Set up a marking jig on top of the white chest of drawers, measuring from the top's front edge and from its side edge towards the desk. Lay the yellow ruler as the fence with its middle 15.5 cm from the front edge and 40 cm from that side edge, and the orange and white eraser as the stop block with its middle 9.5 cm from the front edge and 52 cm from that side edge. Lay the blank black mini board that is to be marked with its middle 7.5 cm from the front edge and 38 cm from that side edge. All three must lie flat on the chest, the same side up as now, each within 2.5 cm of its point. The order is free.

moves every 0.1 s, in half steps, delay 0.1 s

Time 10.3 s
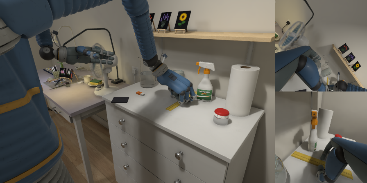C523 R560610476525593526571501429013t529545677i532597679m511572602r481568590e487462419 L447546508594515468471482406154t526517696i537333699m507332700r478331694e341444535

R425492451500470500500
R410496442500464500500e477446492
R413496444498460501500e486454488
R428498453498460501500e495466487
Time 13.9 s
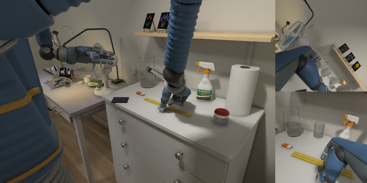C523 R535610461474593525572501570022t529539677i532604679m511571603r481568592e523455364 L447546508594515468471482406154t526517696i537333699m507332700r478331694e341444535

R479450528t500499499i499506499m500497512r500496511
R458454555t500504499m500500510r500499509
R438468583i500498500m500501507r500500506
R430476597499500498500t500503500
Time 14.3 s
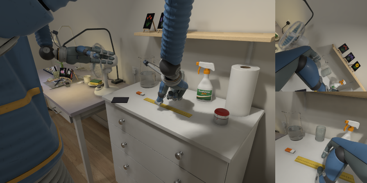C523 R529602469474593526572501570024t529539676i531610678m511569617r481565604e517448371 L447545507594515468471482406154t526517696i537333699m507332700r478331694e341444535

R426482601m500501502r500500502
R425484599t500501500
R427484594
R434488589
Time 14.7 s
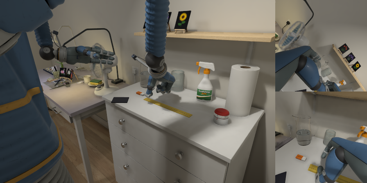C523 R515600487474593525572501569023t530541676i531609678m511570619r481565606e504445391 L447546508594515468471482406154t526517696i537333699m507332700r478331694e341444535

R446504573
R457522553
R476532530504500498500
R489530511
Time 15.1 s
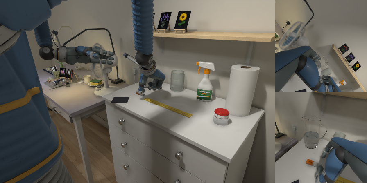C523 R507603499474593525572501570023t530541676i531609678m511570619r481565606e496447403 L447546508594515468471482406154t526517696i537333699m507332700r478331694e341444535

R500520500
R502508495502500499500
hold
R498496496
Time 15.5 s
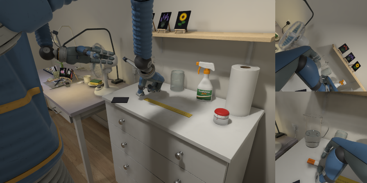C523 R507606499475593526572500570023t530541676i531609678m511570619r481565606e497450404 L447546508594515468471482406154t526517696i537333699m507332700r478331694e341444535

hold
R497498499
R487500510
R473504523
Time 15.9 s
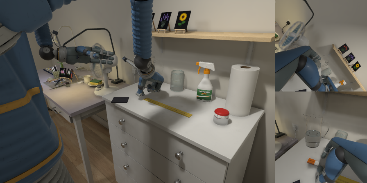C523 R506606500475593526572500570023t530541676i531609678m511570619r481565606e496450405 L447546508594515468471482406154t526517696i537333699m507332700r478331694e341444535

R460508534
R459514537
R471518528
R486520513500500500500
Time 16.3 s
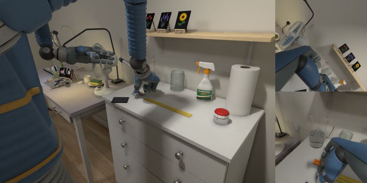C523 R499609507475593526572500570023t530541676i531609678m511570619r481565606e490452412 L447546508594515468471482406154t526517696i537333699m507332700r478331694e341444535

hold
R500504496
hold
hold
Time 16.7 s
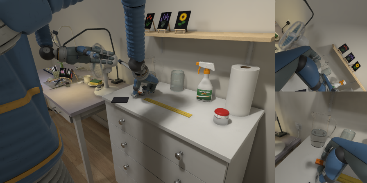C523 R499611507475593526572500570023t530541676i531609678m511570619r481565606e490454413 L447545508594515468471482406154t526517696i537333699m507332700r478331694e341444535

hold
Rt500506500i500496500
Ri501495500
R499500498
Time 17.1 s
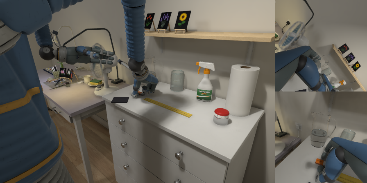C523 R499611507475593526572500570017t530545676i531606678m511570619r481565606e490454413 L447546508594515468471482406154t526517696i537333699m507332700r478331694e341444535

Rt500503500i501495500
Ri500496500
Ri500496500
Rt499502500i500496500
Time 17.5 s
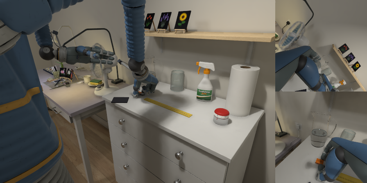C523 R499611507475593526572500570012t530548676i532601678m511570619r481565606e490454413 L447546508594515468471482406154t526517696i537333699m507332700r478331694e341444535

Rt499503500i500496500
R499500498i500496500
Rt500503500i501496500
Rt500503500i501496500
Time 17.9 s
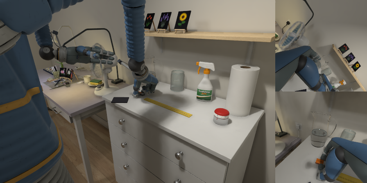C523 R499611507475593526572500570007t530550676i532597678m511570619r481565606e490454413 L447546508594515468471482406154t526517696i537333699m507332700r478331694e341444535

Rt500503500i501496500
Rt500500499i500499500r500500499
Rt500502499i500498498m500500496r500500496
R500500496m500499495r500500495
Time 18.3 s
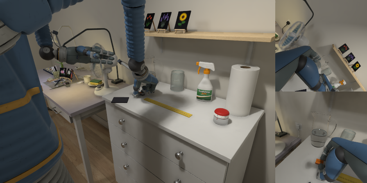C523 R499611507475593526572500570006t530551675i533595678m511570619r481565605e490454413 L447546508594515468471482406154t526517696i537333699m507332700r478331694e341444535

R500498496t500504500i500496499m500499495r500500495
Rt500504500m500500495r500500495
Rm500500495r500501495
Rm500500495r500501496
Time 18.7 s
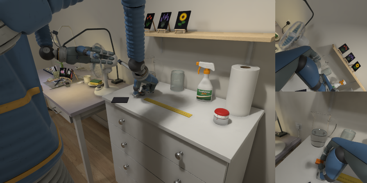C523 R499611507475593526572500570005t530551676i532594678m511570611r481565598e490454413 L447546508594515468471482406154t526517696i537333699m507332700r478331694e341444535

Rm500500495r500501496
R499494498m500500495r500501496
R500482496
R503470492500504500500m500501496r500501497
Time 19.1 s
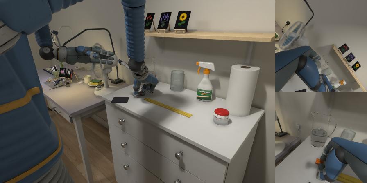C523 R499610507475593525572500570005t530552676i532594678m511570605r481566593e490454413 L447546508594515468471482406154t526517696i537333699m507332700r478331694e341444535

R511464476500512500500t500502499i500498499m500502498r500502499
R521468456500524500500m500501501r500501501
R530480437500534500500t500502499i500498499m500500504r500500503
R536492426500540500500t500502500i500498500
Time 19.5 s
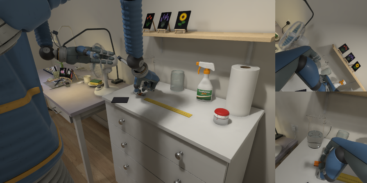C523 R502605501478593529580500560002t530553675i533593678m511571605r481568594e485446412 L447546508594514468471482406154t526517696i537333699m507332700r478331694e341444535

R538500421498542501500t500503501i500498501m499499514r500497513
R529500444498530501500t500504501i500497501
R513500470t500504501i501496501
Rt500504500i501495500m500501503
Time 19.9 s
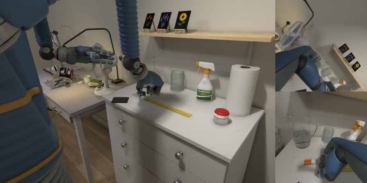C523 R508605491484593533590500543000t530557676i533590679m510569618r481565606e482444413 L447546508594515468471482406154t526517696i537333699m507332700r478331694e341444535

Rt500504500i501495500
Rt500504500
R498492496500500500500t500495500i499509500
R500474496t499485501i497517499
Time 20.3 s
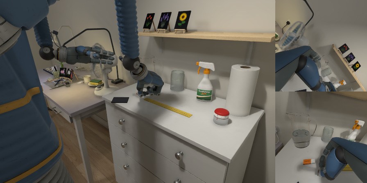C523 R508605491484593532590501543000t530561676i534587679m511570619r481565606e481443414 L447546508594515468471482406154t526517696i537333699m507332700r478331694e341444535

R502460499502496499500t499480502i497517499
R503458507500484500500t500485501i498515500
R501472513500472500500
R503484518500464500500
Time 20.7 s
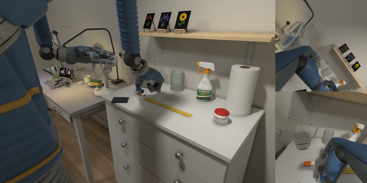C523 R508599492482593531586500550022t529541677i531608678m511570619r481565606e483439409 L447545508594514468471482406154t526517696i537333699m507332700r478331694e341444535

R506492519500460500500
R508496518500460500500t500501499
R507500517501464502500t500501499
R504514514503470501500
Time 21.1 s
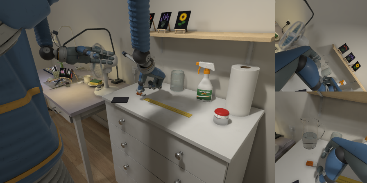C523 R508599496475594524571501570023t529541676i531609679m511570619r481565606e496443400 L447546508594515468471482406154t526517696i537333699m507332700r478331694e341444535

R504526509503476501500
R502534504
R502528499503494501500
R499516498
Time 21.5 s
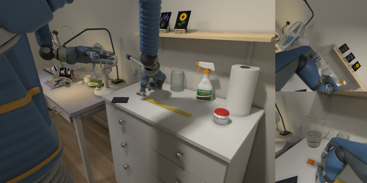C523 R509604498472594521563501578023t529541676i531609679m511570619r481565606e504451397 L447546508594515468471482406154t526517696i537333699m507332700r478331694e341444535

hold
R498498496502500499500
R500498496
hold
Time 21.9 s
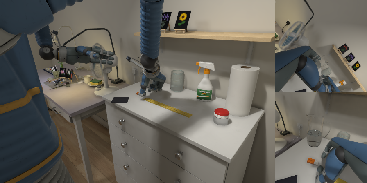C523 R508605497472593522563501578023t529541676i531609679m511570619r481565606e505452396 L447546508594515468471482406154t526517696i537333699m507332700r478331694e341444535

R498498501
R486500508
R475502517
R463506526499498498500
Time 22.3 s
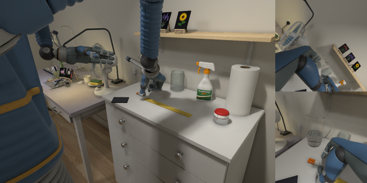C523 R507606499471593522563501578023t529541676i531609679m511570619r481565606e504453398 L447546508594515468471482406154t526517696i537333699m507332700r478331694e341444535

R461508532
R464514528
R476520519
R486522508502500499500
